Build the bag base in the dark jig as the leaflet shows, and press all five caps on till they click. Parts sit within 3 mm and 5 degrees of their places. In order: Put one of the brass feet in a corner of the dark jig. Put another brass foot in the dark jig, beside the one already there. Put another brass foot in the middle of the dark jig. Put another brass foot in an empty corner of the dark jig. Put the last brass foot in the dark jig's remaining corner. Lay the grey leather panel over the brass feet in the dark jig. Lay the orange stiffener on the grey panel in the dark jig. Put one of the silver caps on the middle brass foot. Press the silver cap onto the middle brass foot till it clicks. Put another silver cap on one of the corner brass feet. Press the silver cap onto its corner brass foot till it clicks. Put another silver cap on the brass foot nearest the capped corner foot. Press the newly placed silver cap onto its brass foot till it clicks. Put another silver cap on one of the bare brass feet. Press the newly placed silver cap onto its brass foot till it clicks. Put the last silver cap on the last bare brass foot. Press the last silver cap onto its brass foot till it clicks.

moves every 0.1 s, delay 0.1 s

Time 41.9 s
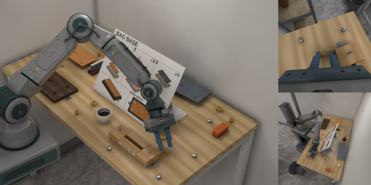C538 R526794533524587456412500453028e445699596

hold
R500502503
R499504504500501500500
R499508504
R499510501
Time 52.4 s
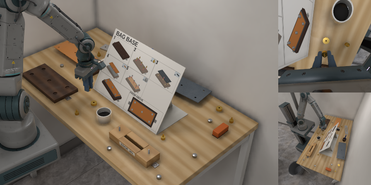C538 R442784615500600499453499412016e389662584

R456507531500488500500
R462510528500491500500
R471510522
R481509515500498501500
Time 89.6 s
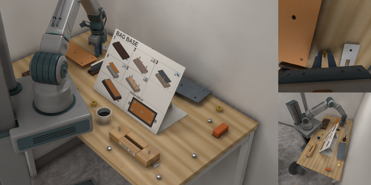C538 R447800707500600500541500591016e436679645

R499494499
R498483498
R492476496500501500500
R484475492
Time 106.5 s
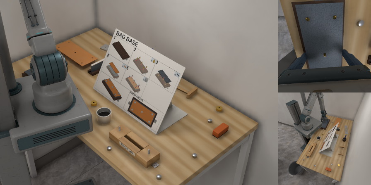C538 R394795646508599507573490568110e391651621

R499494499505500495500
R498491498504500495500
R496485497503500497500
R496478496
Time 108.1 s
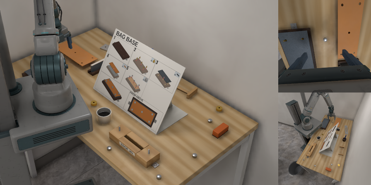C538 R406778678506600506573491568110e411648624

R520511545497500504500e522529528
R519515543498500503500e520532528
R515518535498500503500e516532525
R512521525
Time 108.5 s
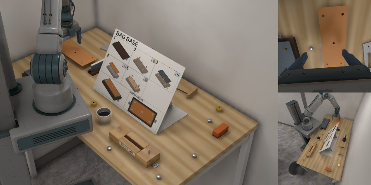C538 R414782697501600501573498569110e420660635

R507521515500499501500
R503519507
R500514502
R500507499
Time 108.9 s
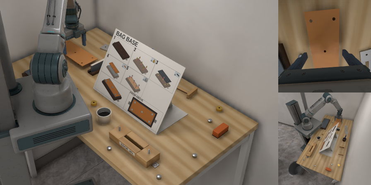C538 R417791704500600500572500569110e423670642

hold
hold
hold
hold
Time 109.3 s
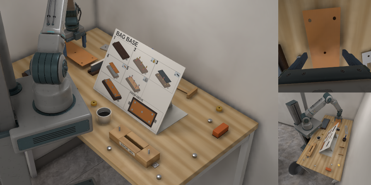C538 R417793704500600500572500569110e423671643

R501502500500501500500
R501504500
R501507500
R500508500
hold
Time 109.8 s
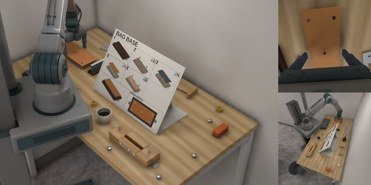C538 R418794704500600500573500568110e423672643

hold
hold
R500500500500500500484
hold
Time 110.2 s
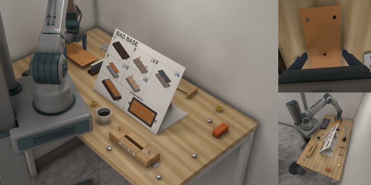C538 R418796704500600500573500568110e423673644

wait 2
R500498499
R499490499
R499481498
R497477492
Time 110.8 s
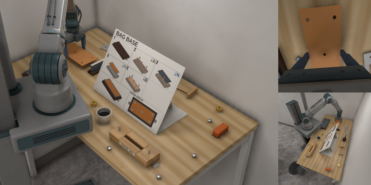C538 R417794704500600500573500568098e423672643

R494478484
R489482473
R486486464
R484492457
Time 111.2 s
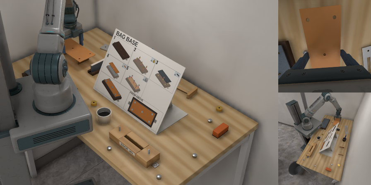C538 R415786698500600500573500568098e422663638

R483496454
R483501452
R483505453499501500500
R486508457
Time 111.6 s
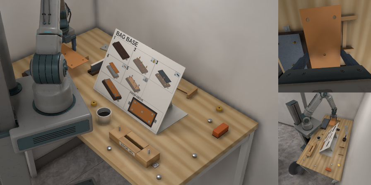C538 R408784679500600501573500568098e417653629

R489509463
R492509473
R494507482
R497504491
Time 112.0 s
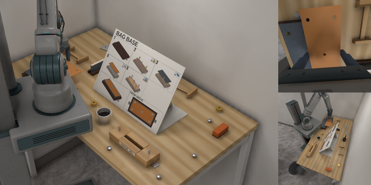C538 R403788664500600500574500568098e413650626

hold
hold
hold
R492500487
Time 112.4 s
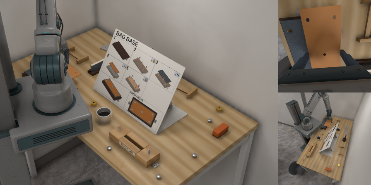C538 R403789662500600500573500568098e412650626

R485500473
R480500465
R481502467
R487503478
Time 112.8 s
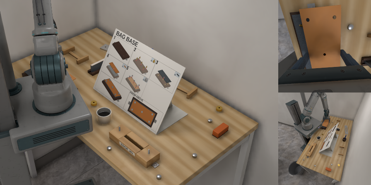C538 R396789651500600500573500568098e407648623

R493503488
R498505495
R500507498
R500509499
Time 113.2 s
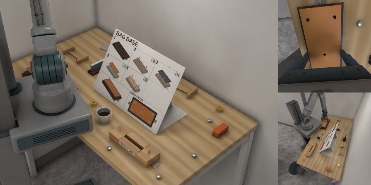C538 R394791646500600500574500568098e403648622

R500509500
R500507500
hold
hold
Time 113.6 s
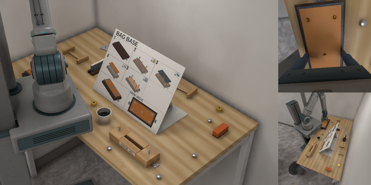C538 R394794646500600500573500568098e402650624

R500501500500500500510
R500501500500500500507
R501499500
R501487500
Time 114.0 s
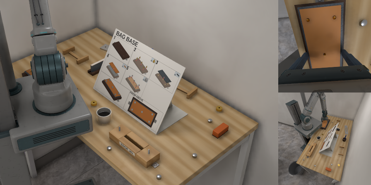C538 R393794646500600500574500568105e402651624

R503473500500501501500
R509462497500503500500
R517458495500505500500
R528458494500509500500
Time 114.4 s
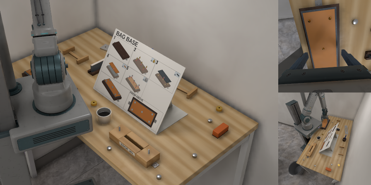C538 R396782646500600500575500566105e406644617

R536461491500512500500
R543466489500514500500
R546470487499516500500
R548474486499517500500
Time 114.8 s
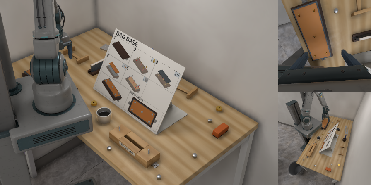C538 R412767642500600500586500552105e416633600

R549477484500516500500
R550481483500516500500
R551483481500516500500
R551486479500515499500
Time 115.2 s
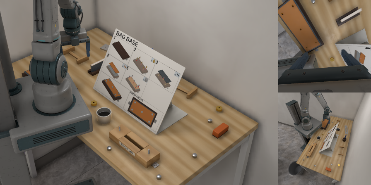C538 R432758635499600500595501530105e423628586

R551488476500515499460
R549490473499515500460
R548493471499515500460
R546496467500514499460
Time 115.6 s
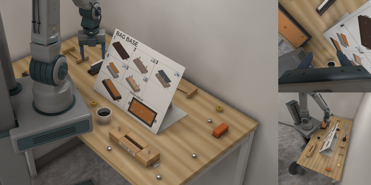C538 R453753625499600500600501509064e426626577

R544499463500514499500
R541502459500514499500
R538505457499514500500
R534507455499514500500
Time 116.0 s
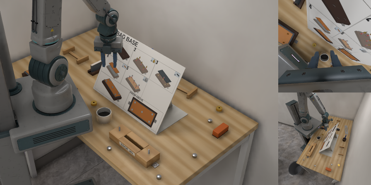C538 R471753609499600501599501488035e429626573

R531509454499513499500
R528512452499513499500e515503505
R526514451500513499500e519504507
R524515450500513500500
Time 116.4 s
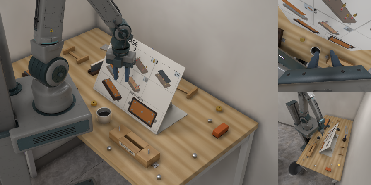C538 R483757590499600500595501469035e434626573

R523515449499513500500
R522515449499512500500
R521516450499512499500
R520517449499512499500
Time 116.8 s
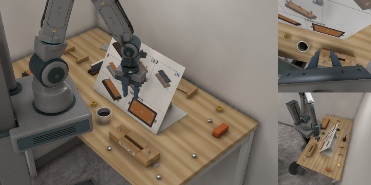C538 R493763569499600501588501453035e445629574

R520517449499512500500
R520517449500511500500
R519517450500511500500e536517482
R519518449500511500500e535519480
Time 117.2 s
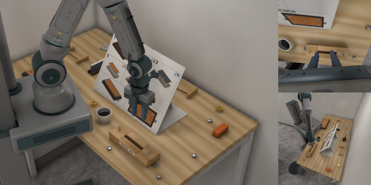C538 R501770548499600501579501439035e461635569

R519519450499511500500e534520477
R519520450499511499500e532521473
R518520450500510499500e530523472
R517522451500510500500e529526471
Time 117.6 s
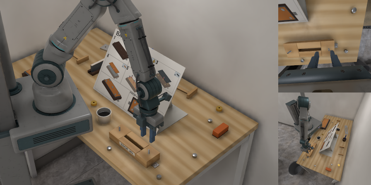C538 R509778527500600501568501427035e475643559

R517524453499509500500e527528470
R516525459499507500500e524528472
R513526466500504499500e520527474
R509526476500502499500
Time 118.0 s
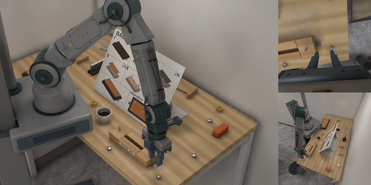C538 R516788509499600501559501419035e486654547

R505526484
R502523493
R500520498
R501512500
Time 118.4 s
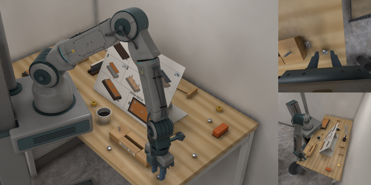C538 R518799503500600501558501419035e492664539

hold
hold
hold
R499499500500500500465
hold
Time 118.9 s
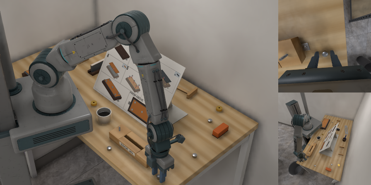C538 R518801503500600501558500419035e493666538

hold
hold
R500494501
R500481503500501500500
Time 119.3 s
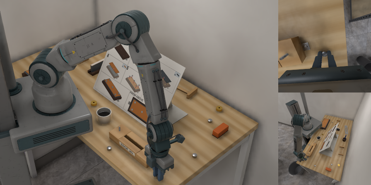C538 R518801503500600501558500419016e493665538

R498471509
R495468518
R491471528
R489474539
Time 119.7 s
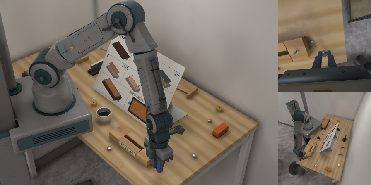C538 R517791507501600500558500418016e489658544

R487478546500501500500
R485482550e481478537
R484486552500501501500e480481536
R484489553500501501500e479484534
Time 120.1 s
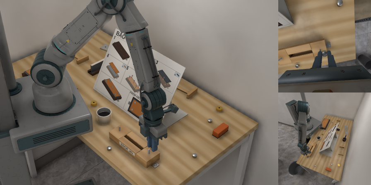C538 R512781524501600500557500418016e480647557

R484491553500501500500e478486531
R483492553501501500500e478487530
R483494553501502500500
R482495553
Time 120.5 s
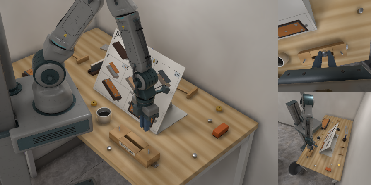C538 R505777547500600500556500417016e471641571

R482496553500501500500
R481497553
R480497552500501500500
R479498552
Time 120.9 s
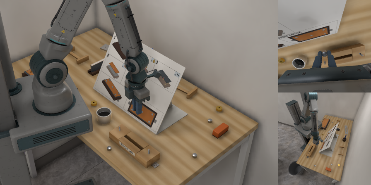C538 R497776569500600500554500416016e462637582

R478499552501501500500
R476500551501501500500
R474500550501501500500
R471500549500501500500e472500525
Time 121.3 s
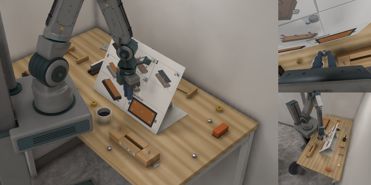C538 R487775590500600500553500415016e452636592

R468501547500501500500e471501524
R466502545501501500500e471502521
R463502542501501500500
R460502540
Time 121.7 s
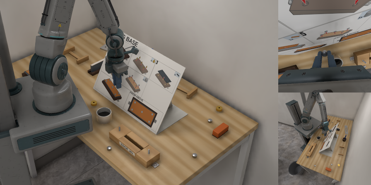C538 R474776610501600500552500414016e440636602

R458502537500501500500
R456501534
R454501532501501501500
R452502529501502501500
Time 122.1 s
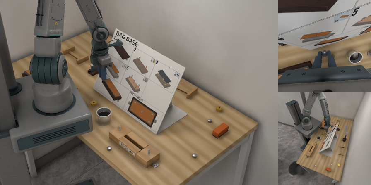C538 R457776625501600500550499414016e425637609

R451503527
R450504524
R448505521501501500500
R447507520
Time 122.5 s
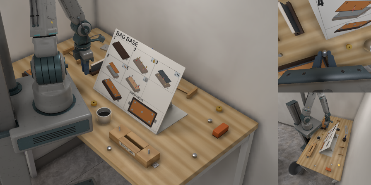C538 R436778637500600500549500413016e411639611

R447509518500501500500
R447511515500501500500
R449512513e464512502
R452512510e467513501
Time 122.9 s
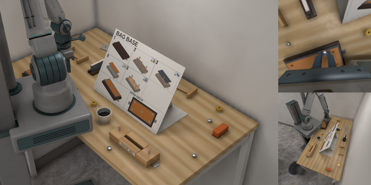C538 R414781644501600500547500412016e396643613

R461511507e473511501
R471509505e482509501
R483506503500501501500e490505501
R493502501
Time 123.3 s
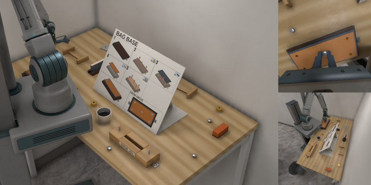C538 R397786647501600500547500412016e384648613

hold
hold
hold
R500500500
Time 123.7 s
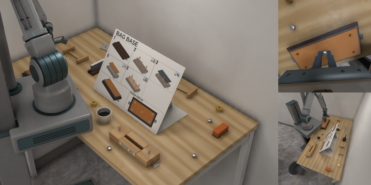C538 R396787647500600500546500411016e383648613

R499500499
R495504497
R490507494500499500500
R491509495
R496509497
